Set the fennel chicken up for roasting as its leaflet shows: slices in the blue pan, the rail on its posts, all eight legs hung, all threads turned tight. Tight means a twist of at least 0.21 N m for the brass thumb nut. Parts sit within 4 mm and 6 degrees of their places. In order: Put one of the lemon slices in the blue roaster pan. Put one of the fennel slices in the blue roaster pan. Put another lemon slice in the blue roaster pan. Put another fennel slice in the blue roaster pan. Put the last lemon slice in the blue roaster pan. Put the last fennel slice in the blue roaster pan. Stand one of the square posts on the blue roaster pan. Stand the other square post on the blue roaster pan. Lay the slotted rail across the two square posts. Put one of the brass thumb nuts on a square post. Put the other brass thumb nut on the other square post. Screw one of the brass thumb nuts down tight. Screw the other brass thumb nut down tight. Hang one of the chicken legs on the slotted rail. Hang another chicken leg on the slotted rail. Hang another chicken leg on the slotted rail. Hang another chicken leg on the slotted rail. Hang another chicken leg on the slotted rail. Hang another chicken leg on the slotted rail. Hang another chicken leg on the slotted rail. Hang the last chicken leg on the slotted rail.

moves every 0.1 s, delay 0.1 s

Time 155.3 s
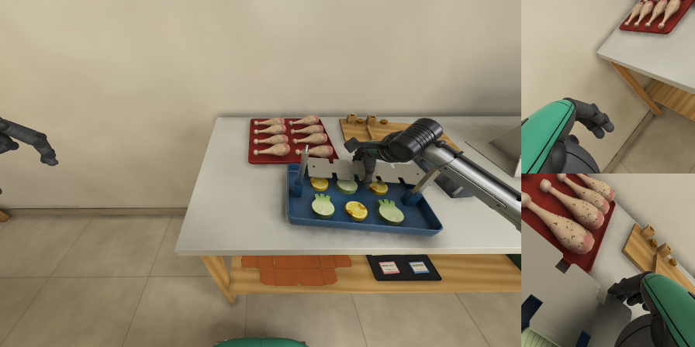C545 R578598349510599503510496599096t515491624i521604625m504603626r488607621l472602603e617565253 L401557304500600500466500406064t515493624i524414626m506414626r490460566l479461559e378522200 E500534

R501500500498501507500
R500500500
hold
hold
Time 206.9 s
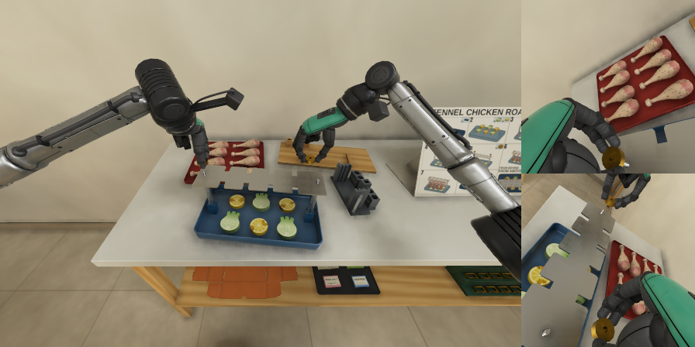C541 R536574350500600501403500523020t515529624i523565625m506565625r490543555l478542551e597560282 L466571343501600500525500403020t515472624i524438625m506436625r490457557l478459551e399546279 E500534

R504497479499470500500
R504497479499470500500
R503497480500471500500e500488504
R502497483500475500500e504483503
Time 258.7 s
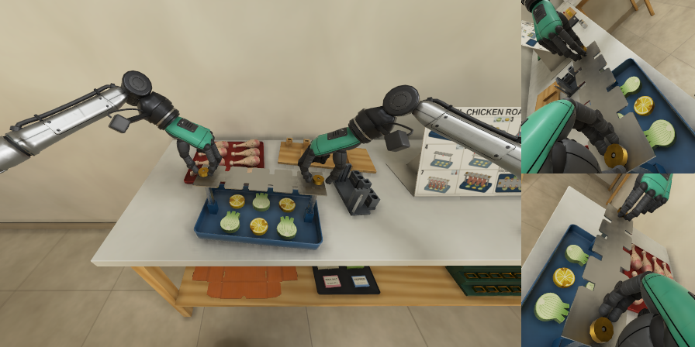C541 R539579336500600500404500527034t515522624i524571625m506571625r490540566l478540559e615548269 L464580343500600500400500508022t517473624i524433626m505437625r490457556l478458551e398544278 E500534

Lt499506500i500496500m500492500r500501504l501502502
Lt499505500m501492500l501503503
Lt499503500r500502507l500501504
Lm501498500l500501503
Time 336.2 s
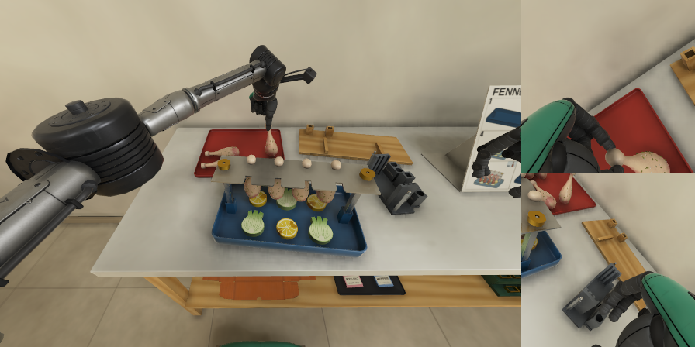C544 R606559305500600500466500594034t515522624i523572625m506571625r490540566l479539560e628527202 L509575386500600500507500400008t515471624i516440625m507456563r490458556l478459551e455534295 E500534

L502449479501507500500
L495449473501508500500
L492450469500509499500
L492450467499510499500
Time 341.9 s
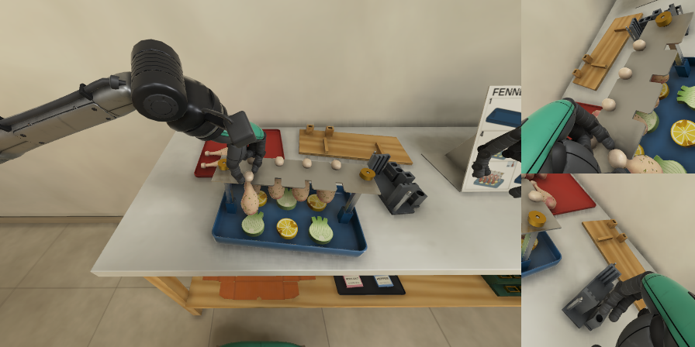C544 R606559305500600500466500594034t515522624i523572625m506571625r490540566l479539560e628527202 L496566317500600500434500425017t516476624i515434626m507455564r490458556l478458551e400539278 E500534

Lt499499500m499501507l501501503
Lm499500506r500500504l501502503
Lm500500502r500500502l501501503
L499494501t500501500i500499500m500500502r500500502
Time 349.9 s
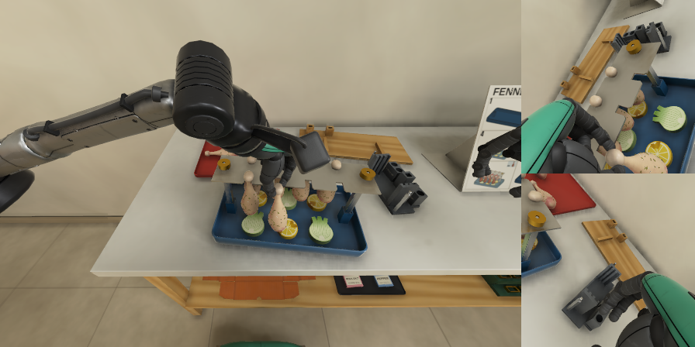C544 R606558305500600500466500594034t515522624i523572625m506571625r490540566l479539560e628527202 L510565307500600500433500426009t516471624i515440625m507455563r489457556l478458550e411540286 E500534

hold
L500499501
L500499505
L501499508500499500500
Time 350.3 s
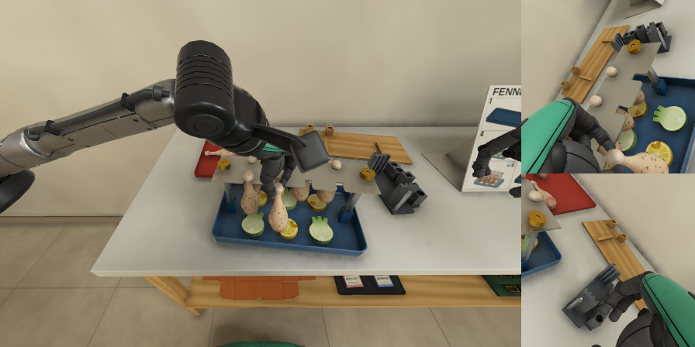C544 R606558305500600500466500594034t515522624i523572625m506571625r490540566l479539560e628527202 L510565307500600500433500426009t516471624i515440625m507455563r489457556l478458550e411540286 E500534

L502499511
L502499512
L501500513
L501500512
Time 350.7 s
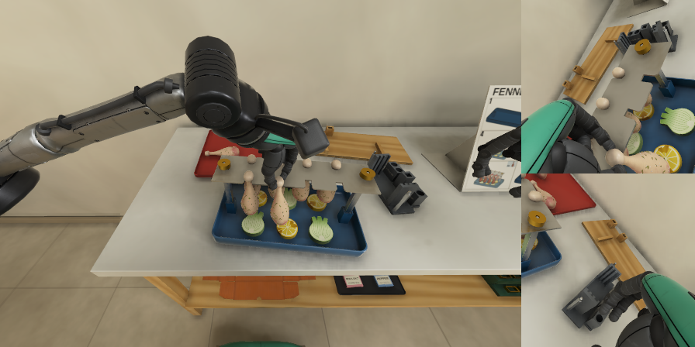C544 R606559305500600500466500594034t515522624i523572625m506571625r490540566l479539560e628527202 L511565312500600500434500425009t516471624i515440625m507455563r489457556l478458550e413540287 E500534

L501501510
L500502507
hold
L500500501
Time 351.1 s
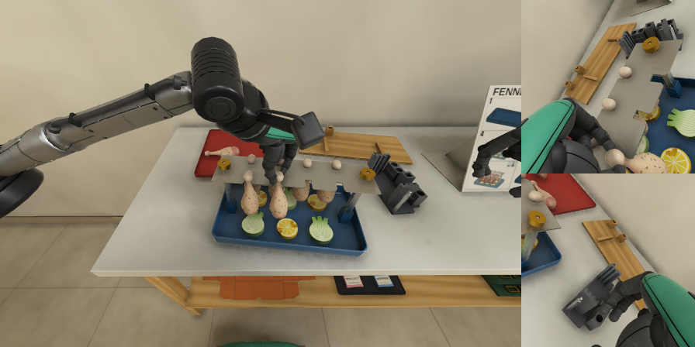C544 R606559305500600500466500594034t515522624i523572625m506571625r490540566l479539560e628527202 L511566315500600500434500425009t516471624i515440625m507455563r489457556l478458550e413541287 E500534

hold
hold
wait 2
Lt500494498i501506498
Lt500499500i500501500
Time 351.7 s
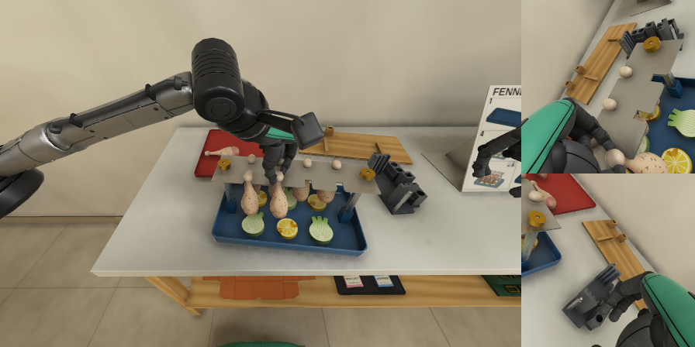C544 R606558305500600500466500594034t515522624i523572625m506571625r490540566l479539560e628527202 L511566316500600500434500425009t516471624i515440625m507455563r489457556l478458550e413541287 E500534

Lt500501500i500499500
Lt500501500i500499500
Lt500502500i500498500
Lt500502500i499498500
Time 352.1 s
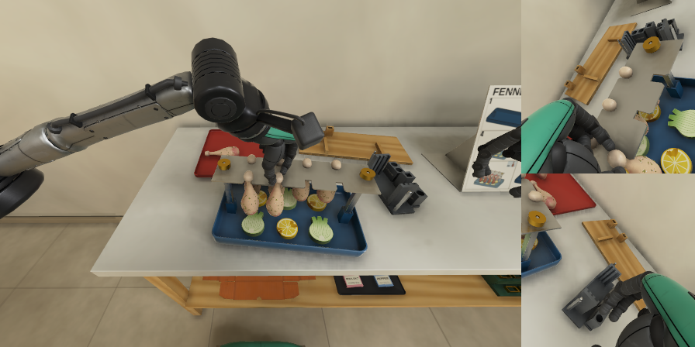C544 R606559305500600500466500594034t515522624i523572625m506571625r490540566l479539560e628527202 L511566316500600500434500425012t516473624i515438626m507455563r489457556l478458550e413541287 E500534

Lt500507500i500491500m500500502r500501502l500501501
Lt500505500m500500504r500502506l501502505
Lt499502500m500501504r500501505l500502504
Lt499500500m500502508r500501503l501501506
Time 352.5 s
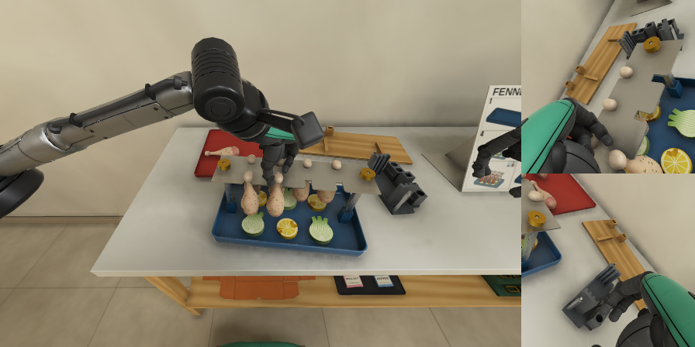C544 R606559305500600500466500594034t515522624i523572625m506571625r490540566l479539560e628527202 L511566316500600500434500425021t516479624i515430626m507455566r490459559l478460553e413541287 E500534

L500495500t499501500i499498500m500501507r500500502
L499485501500499500500i500498500l501500504
L495479511500497500500t500501500r500500502
L488480529500492500500m499500501r500500502
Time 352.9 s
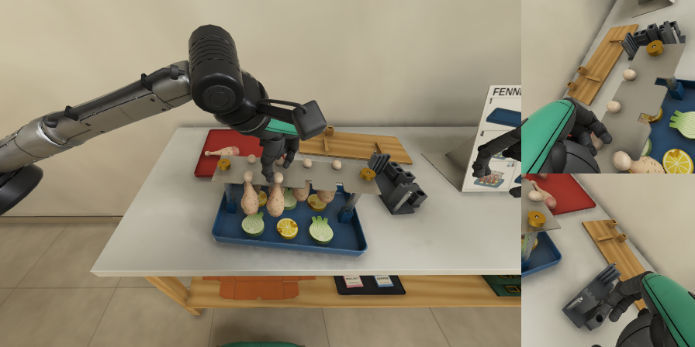C544 R606558305500600500466500594034t515522624i523572625m506571625r490540566l479539560e628527202 L511562316500600500434500425022t515479624i515427626m507457573r490459562l479461558e414540287 E500534

L482486544500488500500r500500502e499490500
L479491551500486500500m500500501r500500502
L479496553500486500500
L479502552501486500500
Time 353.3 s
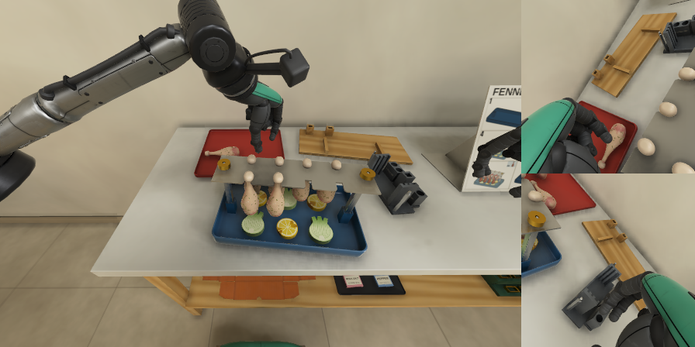C544 R606558305500600500466500594034t515522624i523572625m506571625r490540566l479539560e628527202 L504557334500600499448499415023t515480624i515427626m506457574r490459565l479461559e414536288 E500534

L480511549501485500500r500501501
L482525544501484500500
L485538537501484500500e504511501
L488546529501485500500e504514501
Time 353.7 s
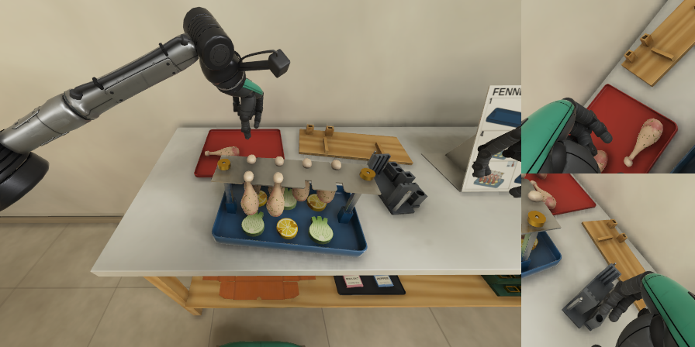C544 R606558305500600500466500594034t515522624i523572625m506571625r490540566l479539560e628527202 L496564353500600499467499406023t515480624i515427626m506457574r490460566l479461559e416538289 E500534

L490550523501486500500e504517500
L492552521501486500500
L493547519501487500500
L494537515500490500500
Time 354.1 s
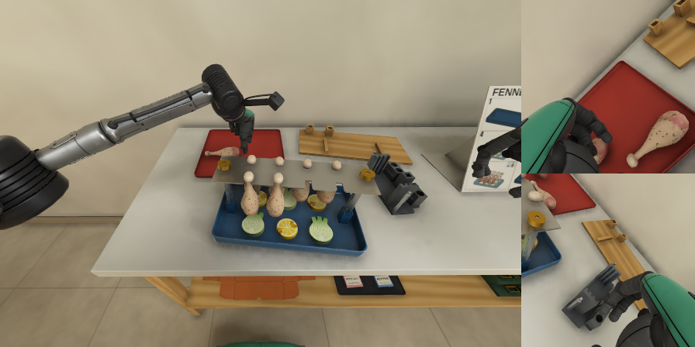C544 R606559305500600500466500594034t515522624i523572625m506571625r490540566l479539560e628527202 L492584364500600500486500401023t515480624i515427626m506457574r490460566l479461559e419544289 E500534

L496523510500494500500
L499510504
hold
L500500499
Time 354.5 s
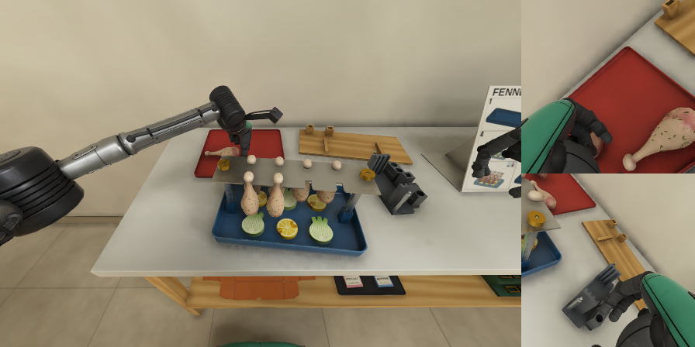C544 R606559305500600500466500594034t515522624i523572625m506571625r490540566l479539560e628527202 L491592367500600499494499400023t515480624i515427626m506457574r490460566l479461559e421548290 E500534

hold
L499505501
L498513503501499500500
L497522504
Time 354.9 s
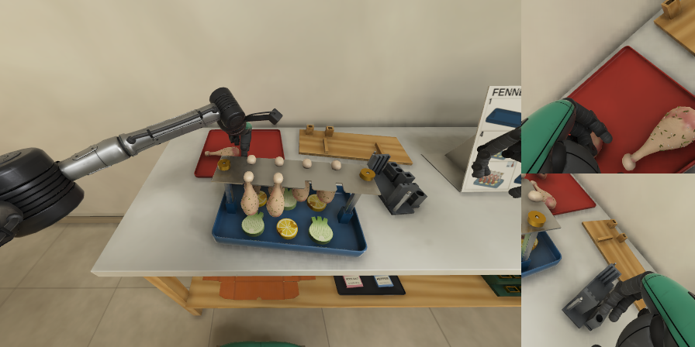C544 R606559305500600500466500594034t515522624i523572625m506571625r490540566l479539560e628527202 L490593367500600500494500400023t515480624i515427626m506457574r490460566l479461559e421549290 E500534

L498527504500499500500
L498527503t500495500i500506500e503508499
L500520501
L500513500i500506500
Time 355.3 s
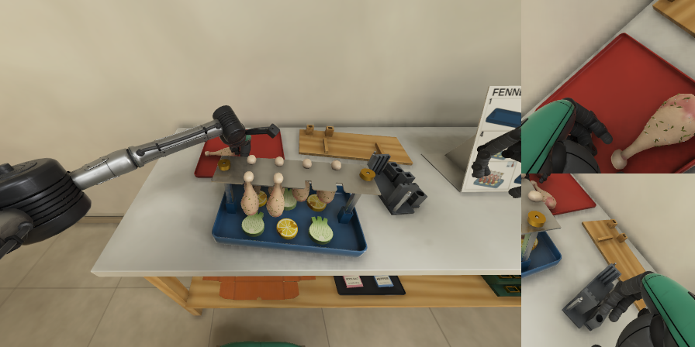C544 R606559305500600500466500594034t515522624i523572625m506571625r490540566l479539560e628527202 L490604369500600500495500400019t515477624i515429626m506457574r490460566l479461559e422553289 E500534

Lt500496500i500506500
Lt500496500i500506500
Lt500496500i500506500
Lt500496500i500507500
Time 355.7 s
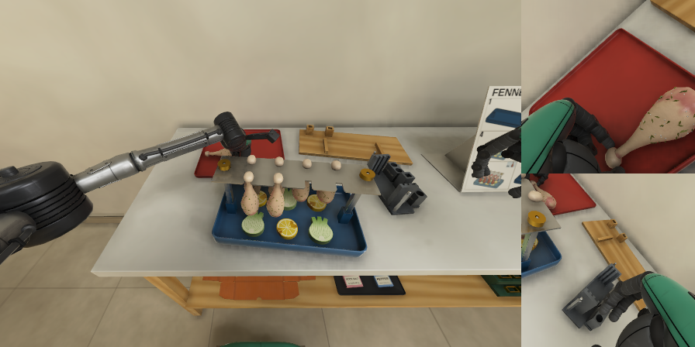C544 R606559305500600500466500594034t515522624i523572625m506571625r490540566l479539560e628527202 L490606369500600500495500400011t515473624i516436626m506457574r490460566l479461559e423554289 E500534

Lt500499500i500504499
Lt500494498i501507497m500500498r500500499l500500499
Lt501489497i502510496m500500497r500500497l500500497
Lt501487496i502511496m500500497l501500497
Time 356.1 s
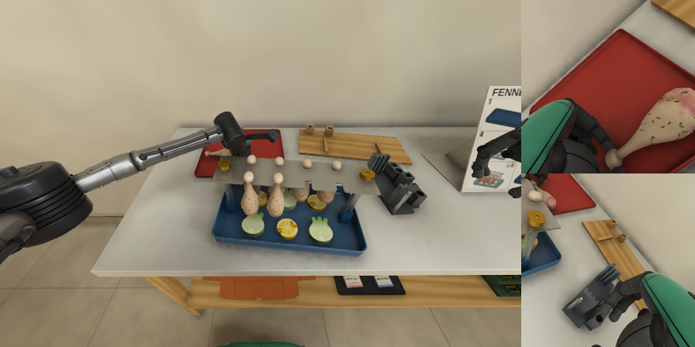C544 R606559305500600500466500594034t515522624i523572625m506571625r490540566l479539560e628527202 L490606369500600500495500400009t515472624i515439625m507456573r490460565l479461559e422554289 E500534

Lm500500497r500500497
Lm500500497r500500497l501499498
L501495500m500500497l500500498
L503486500m500500497r500500497l500500498
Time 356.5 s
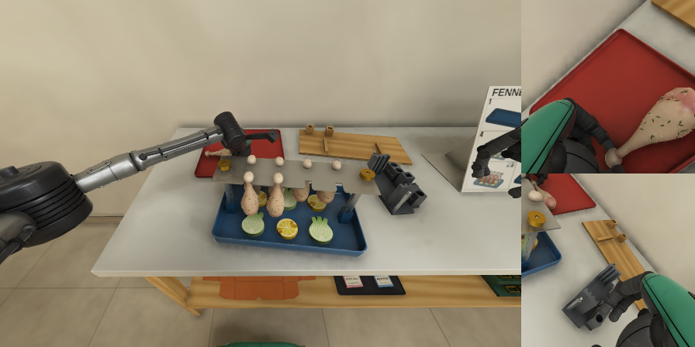C544 R606559305500600500466500594034t515522624i523572625m506571625r490540566l479539560e628527202 L490606369500600500495500400008t515471624i516439625m507456570r490460561l479460555e422554289 E500534

L506475499m500500497r500499497l500500498
L510468499
L515465498m500500497r500499498l500499498
L522464499
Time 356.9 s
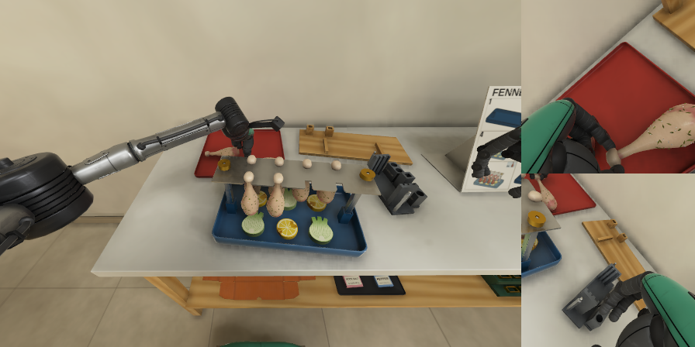C544 R606559305500600500466500594034t515522624i523572625m506571625r490540566l479539560e628527202 L493596369500600500495500400008t515471624i516439625m507456566r490459558l479460553e424551290 E500534

L528465498e522482510
L534467498m500499498r500499499l500499499e527481510
L534466498
L529462497
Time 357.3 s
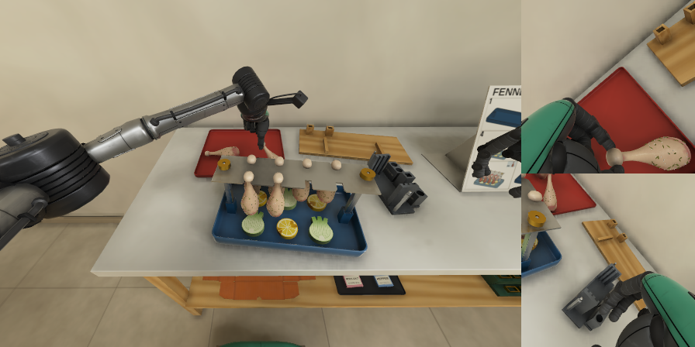C544 R606559305500600500466500594034t515522624i523572625m506571625r490540566l479539560e628527202 L505582368500600500495500400008t515471624i516439625m507456564r490459557l478459552e432544293 E500534

L521455494501501500500r500499499
L513450487501504500500
L508448481500507500500
L506447476500508500500e496476499
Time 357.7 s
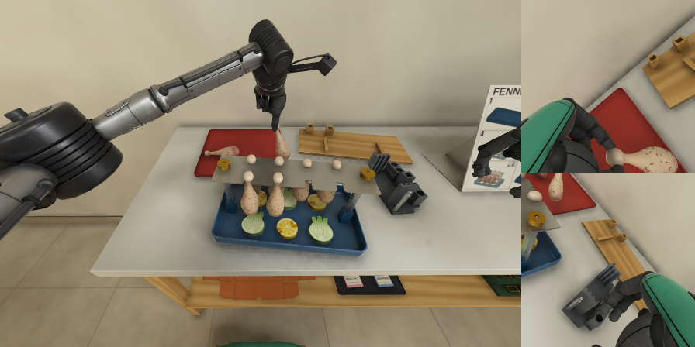C544 R606558305500600500466500594034t515522624i523572625m506571625r490540566l479539560e628527202 L513563364500600501492501400009t515471624i516439625m507455563r490458556l478458551e439536295 E500534

L505448473500509500500e495475498
L506449471500509500500
L506452467499510500500
L508459461499510500500
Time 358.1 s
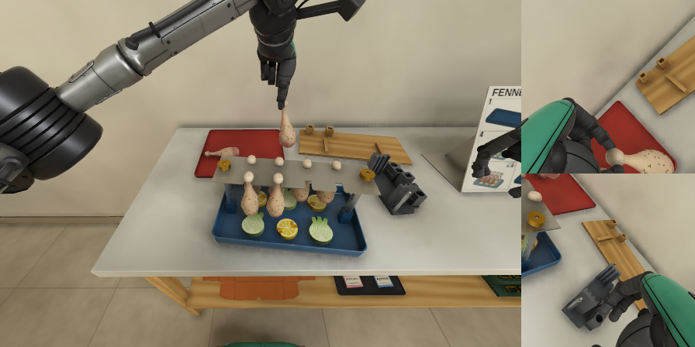C544 R606559305500600500466500594034t515522624i523572625m506571625r490540566l479539560e628527202 L515543354500600501480501402009t515471624i516439625m507455563r490458556l478458551e438527295 E500534

L508467455499510500500
L509478449500510500500e495491498
L510487445500510500500e494494498
L511495442499510500500e496498499
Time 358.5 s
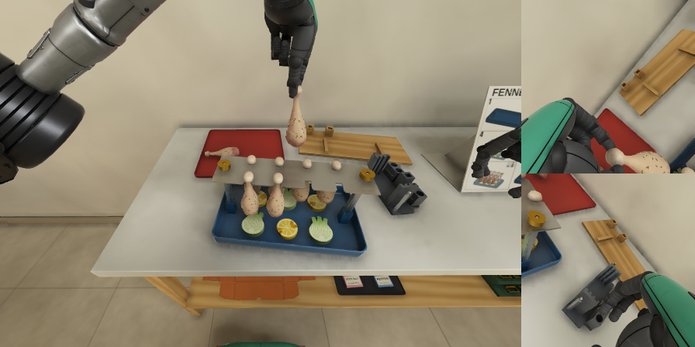C544 R606559305500600500466500594034t515522624i523572625m506571625r490540566l479539560e628527202 L519531334500600501466501406009t515471624i516439625m507455563r490458556l478458551e436522294 E500534

L511501442499510500500e499501500
L511507443499510500500e501504501
L510516449499511500500e500507501
L508530458499512500500e497517502
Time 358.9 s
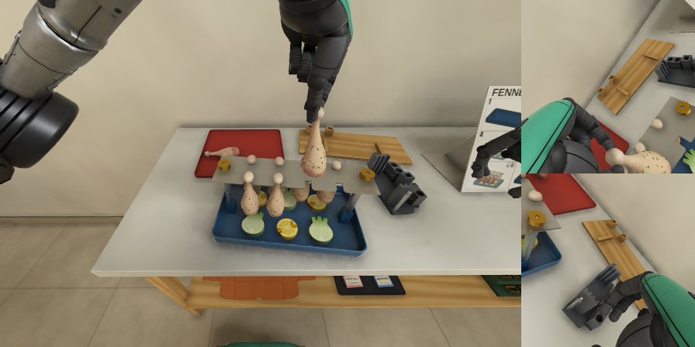C544 R606559305500600500466500594034t515522624i523572625m506571625r490540566l479539560e628527202 L523532311500600502453502412009t515471624i516439625m507455563r490458556l478458551e435522294 E500534

L506543471499511500500
L503553485498510500500
L501555495499509500500
L500554500499509500500
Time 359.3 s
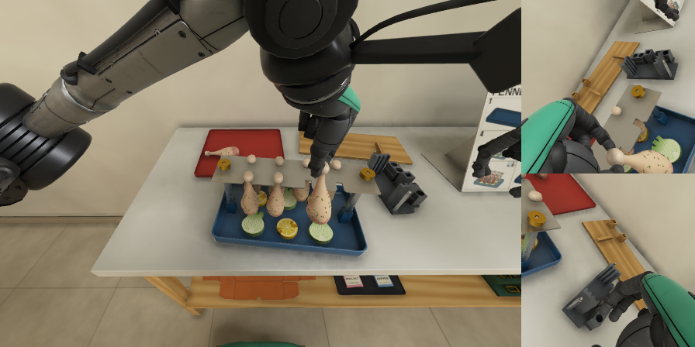C544 R606559305500600500466500594034t515522624i523572625m506571625r490540566l479539560e628527202 L525550301500600501440501420009t515471624i516439625m507455563r490458556l478458551e432531294 E500534

L500543505500507500500
L501526512500504500500
L502512514
L501503510
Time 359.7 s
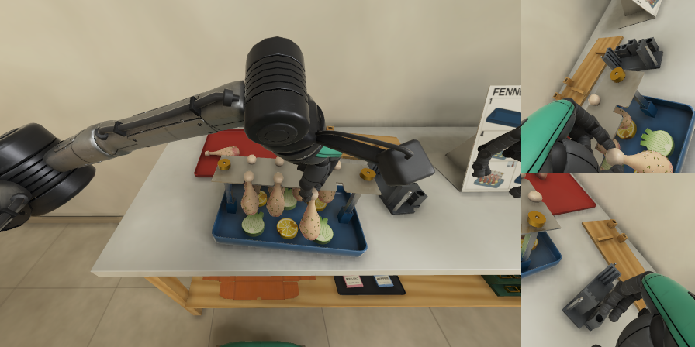C544 R606558305500600500466500594034t515522624i523572625m506571625r490540566l479539560e628527202 L526565304500600501433500426009t515471624i516439625m507455563r490458556l478458551e428542293 E500534

L500500503
hold
hold
L500500504
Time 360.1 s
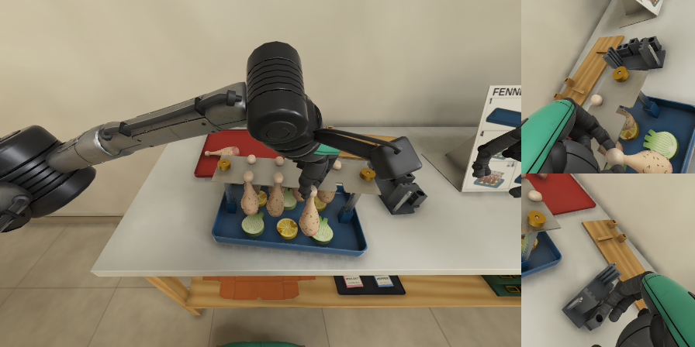C544 R606559305500600500466500594034t515522624i523572625m506571625r490540566l479539560e628527202 L526565305500600500433500426009t515471624i516439625m507455563r490458556l478458551e428543293 E500534

L501500508500499500500
L501500512
L501500512e500497500
L501500512e500497500
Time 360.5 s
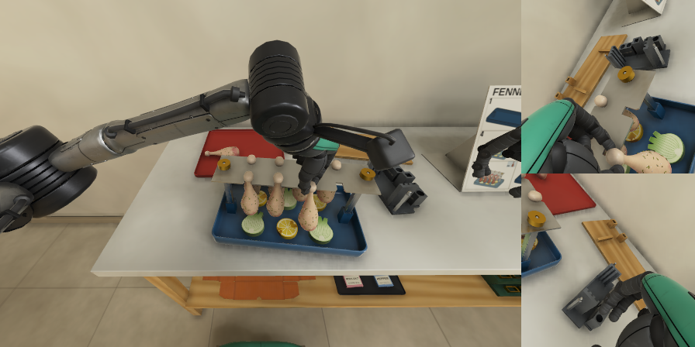C544 R606559305500600500466500594034t515522624i523572625m506571625r490540566l479539560e628527202 L526566309500600500434500425009t515471624i516439625m507455563r490458556l478458551e428543293 E500534

L501500511
L501501509
L501502507
hold
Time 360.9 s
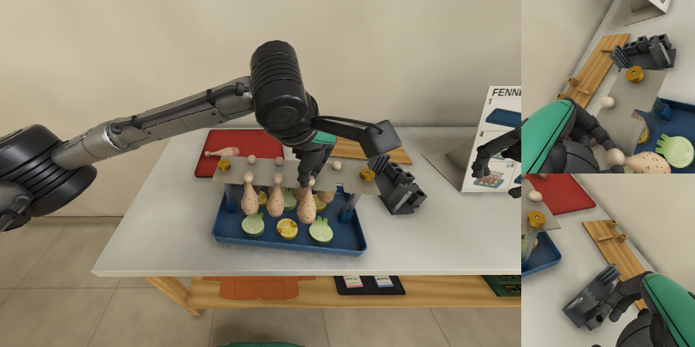C544 R606559305500600500466500594034t515522624i523572625m506571625r490540566l479539560e628527202 L526566313500600500434500425009t515471624i516439625m507455563r490458556l478458551e428542293 E500534

hold
hold
Lt502492498i501508498
Lt500497499i500503499
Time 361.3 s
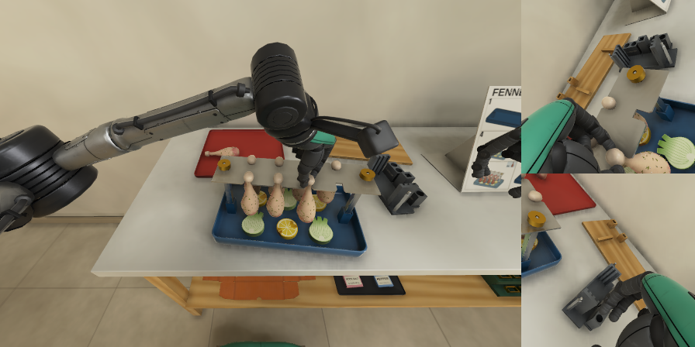C544 R606559305500600500466500594034t515522624i523572625m506571625r490540566l479539560e628527202 L527567314500600500434500425009t515471624i516439625m507455563r490458556l478458551e428543293 E500534

Lt500501500i500499500
Lt500501500i500499500
Lt500502500i500498500
Lt500502500i500498500
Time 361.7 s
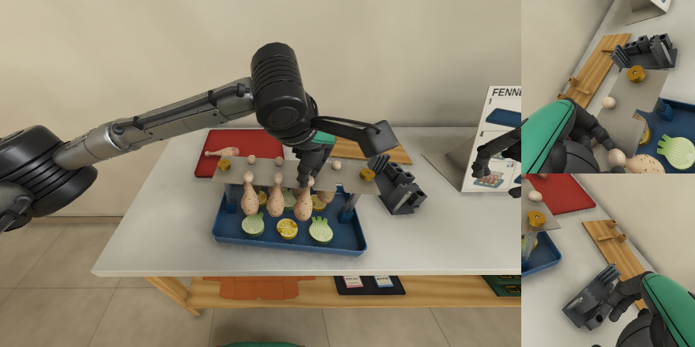C544 R606559305500600500466500594034t515522624i523572625m506571625r490540566l479539560e628527202 L527567314500600501434500425012t515473624i515437626m507455563r490458556l478458551e428543293 E500534

Lt500506500i500493500m500500502r500501501l500501501
L500500500i500492500m500500504r500503503l500500503
Lt500503501m500500506r500501506l500501504
Lm499500506r500501505
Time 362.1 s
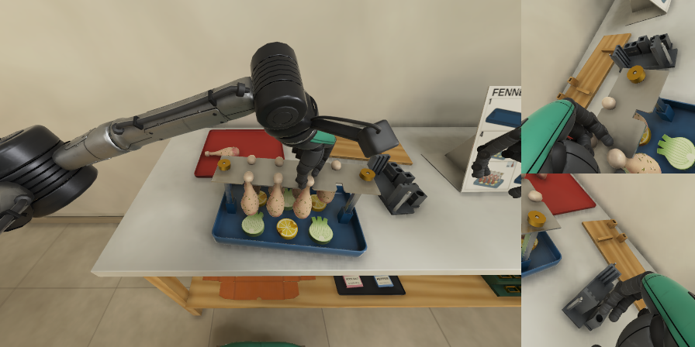C544 R606559305500600500466500594034t515522624i523572625m506571625r490540566l479539560e628527202 L527567314500600501434500425019t515477624i515431625m507455565r490459557l478459552e428543293 E500534

L500498500m499500506l501502504
L499490500m500501505r500500502
L496481503500499500500t500501500i499499500r500500502l501501503
L484481515500496500500r500500502
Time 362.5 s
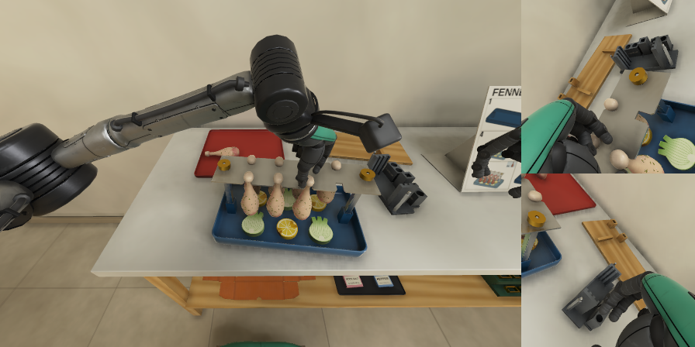C544 R606559305500600500466500594034t515522624i523572625m506571625r490540566l479539560e628527202 L527565314500600500434500425021t515478625i516428625m506456572r490460563l478461557e428542293 E500534

L471486528500493500500r500500502l500500502
L462491536500491500500r500500502
L460493538500491500500
L461495538500491500500e477497491
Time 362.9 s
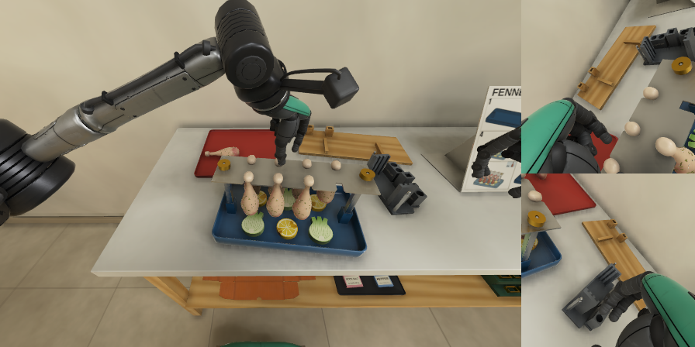C544 R606559305500600500466500594034t515522624i523572625m506571625r490540566l479539560e628527202 L515559325500600500442500419022t515479625i515427625m507456574r490460566l479461560e422540291 E500534

L461495538500490500500
L461496538500490500500
L460498538500490500500
L460500538500491500500
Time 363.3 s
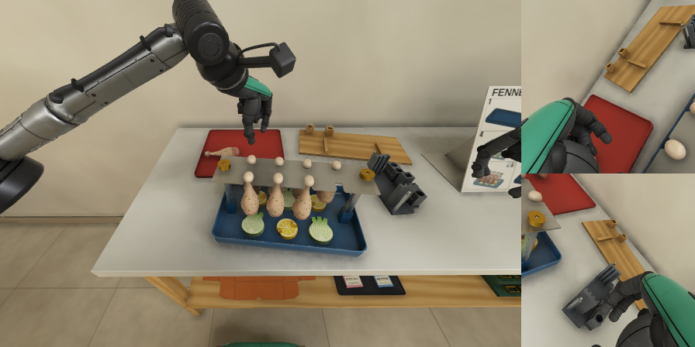C544 R606559305500600500466500594034t515522624i523572625m506571625r490540566l479539560e628527202 L499557341500600500453500412022t515479625i515427625m507456574r490460566l479461560e414539288 E500534

L460500538501491500500
L461503538501490500500
L462508537500490500500
L463516536500490500500e495501497
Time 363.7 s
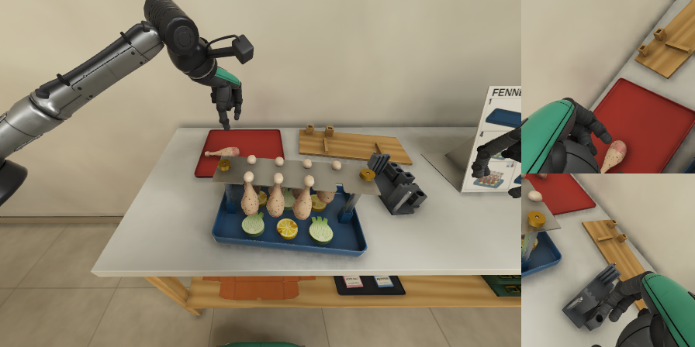C544 R606559305500600500466500594034t515522624i523572625m506571625r490540566l479539560e628527202 L482558357500600500466500406022t515479625i515427625m507456574r490460566l479461560e410540286 E500534

L465522534501490500500
L468529531501489500500
L471535528501490500500
L473538526501490501500
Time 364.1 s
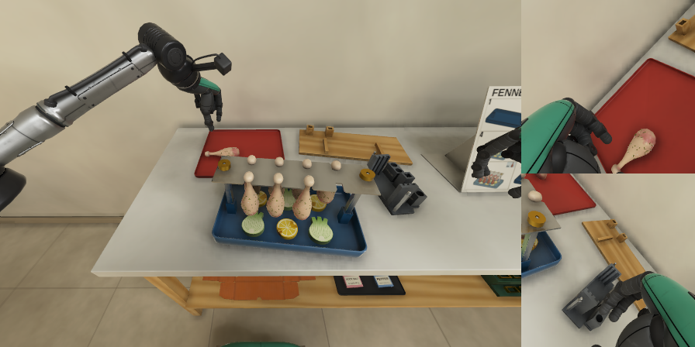C544 R606559305500600500466500594034t515522624i523572625m506571625r490540566l479539560e628527202 L468568370501600500480500402022t515479625i515427625m507456574r490460566l479461560e409541285 E500534

L474539525500491501500
L475540524500491500500
L477539523501491500500
L481532518501492500500
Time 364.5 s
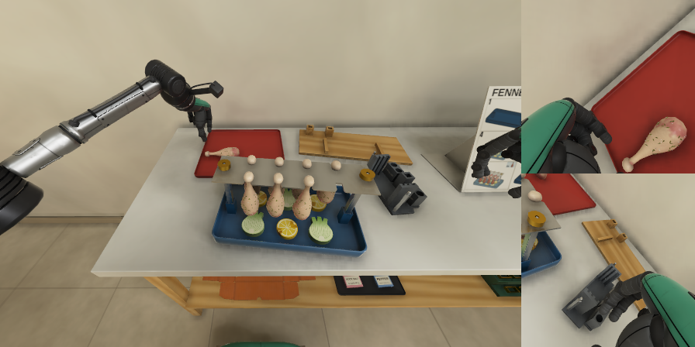C544 R606559305500600500466500594034t515522624i523572625m506571625r490540566l479539560e628527202 L459582380500600499491499400022t515479625i515427625m507456574r490460566l479461560e410547285 E500534

L487522513501495500500
L494510507501497500500
hold
hold
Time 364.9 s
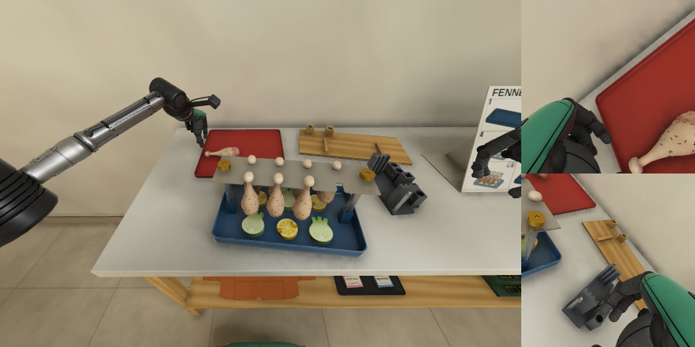C544 R606559305500600500466500594034t515522624i523572625m506571625r490540566l479539560e628527202 L452592386500600500499500400022t515479625i515427625m507456574r490460566l479461560e413550285 E500534

L500500499
L500502499
L501509499500501500500
L501518499e499504499
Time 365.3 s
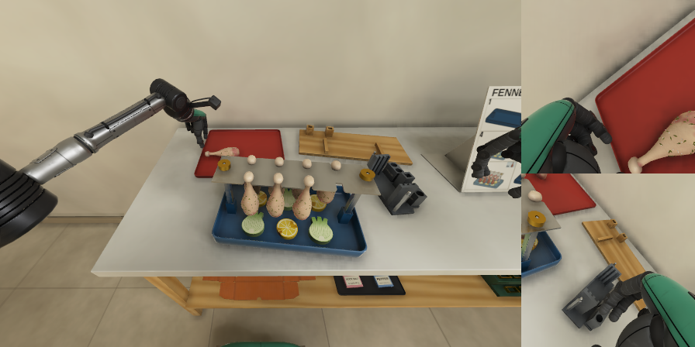C544 R606559305500600500466500594034t515522624i523572625m506571625r490540566l479539560e628527202 L453593385500600500499500400022t515479625i515427625m507456574r490460566l479461560e413550285 E500534

L501526498500502500500
L501527499t500496500i500503500
L501523499t500494500i500506500
L500517499t500494500
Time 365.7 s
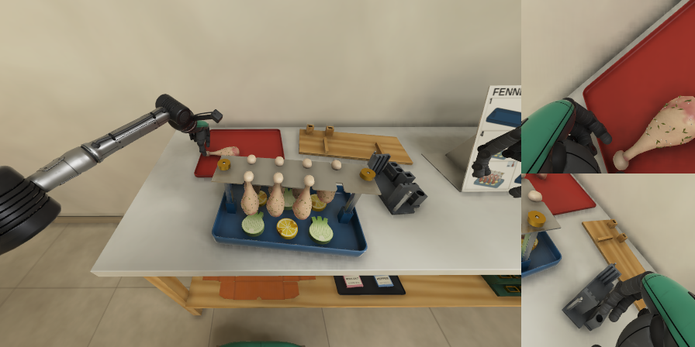C544 R606559305500600500466500594034t515522624i523572625m506571625r490540566l479539560e628527202 L453601385500600500497500400021t515478625i515427626m507456574r490460566l479461560e413553284 E500534

Lt500494500i500506500
L500503500t500495500i500506500
Lt500495500i501506500
Li501506500
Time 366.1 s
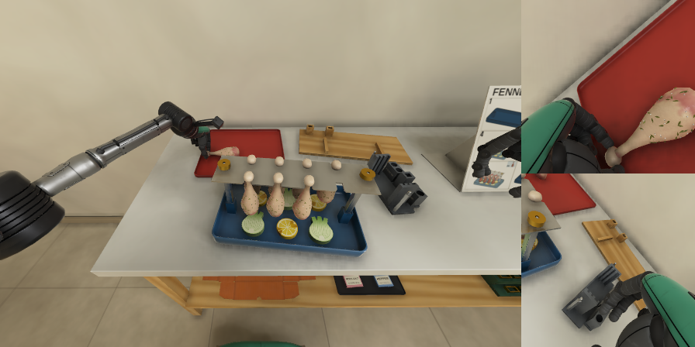C544 R606559305500600500466500594034t515522624i523572625m506571625r490540566l479539560e628527202 L453606385500600500497500400010t515471625i515435626m507456574r490460566l479461560e413555284 E500534

Lt501495499i501505499
Lt501491497i501508497m500500498r500499498l500500498
Lt501487496i502512496m500500497r500500497l501500497
Lm500500497
Lt501487496i502512496m500500497r500500497l501499497
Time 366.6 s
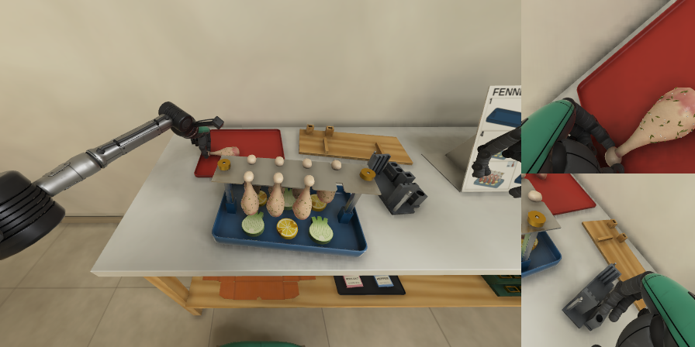C544 R606559305500600500466500594034t515522624i523572625m506571625r490540566l479539560e628527202 L453606385500600500497500400007t515469625i516437626m507456572r490460564l479461558e413555284 E500534

Lm500500497r500500497
L500498499m500500497l500500498
L502489499m500500497r500500497l500500498
L504479500
